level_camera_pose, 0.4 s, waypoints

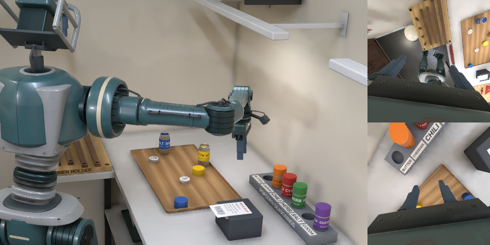R 231 772 1802, 7 100 -3, -28 0 -96, 50. L -461 416 1991, 0 100 0, 97 0 -23, 110. Base. Camera 933, 1 35 94, 100 -4 0
R558693700507600497472500404050 L385604748500600500597500477110 B500500500

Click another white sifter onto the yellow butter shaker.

R535701709503600499479499402050
